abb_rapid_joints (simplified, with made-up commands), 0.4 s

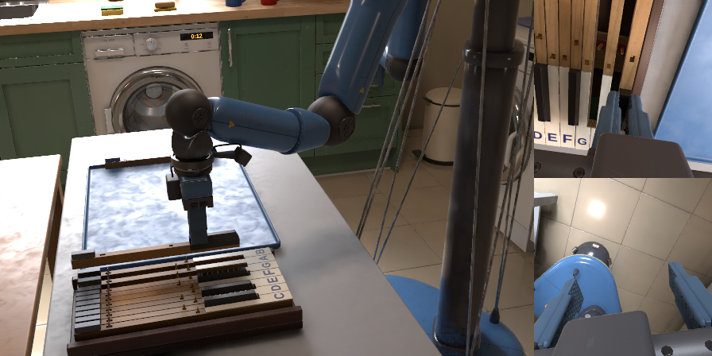R joints 65 -2 112 0 -110 -37, 221 -519 55, 0 0 -100, -48 -88 0, 94. L joints 55 20 93 0 -113 -24, 350 596 106, 0 0 -100, 50 -87 0, 10. Torso joints 665. Base. Camera -57 1472 658, 27 -86 -42, -96 -29 -2
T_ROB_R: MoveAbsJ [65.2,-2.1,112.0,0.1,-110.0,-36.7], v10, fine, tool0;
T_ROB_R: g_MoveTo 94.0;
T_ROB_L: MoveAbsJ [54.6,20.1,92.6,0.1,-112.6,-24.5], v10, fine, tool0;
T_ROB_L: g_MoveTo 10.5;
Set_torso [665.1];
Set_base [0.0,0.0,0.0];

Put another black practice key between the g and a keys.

T_ROB_L: MoveAbsJ [58.6,21.4,89.2,-0.1,-110.4,-28.5], v100, fine, tool0;
T_ROB_L: g_MoveTo 0.0;
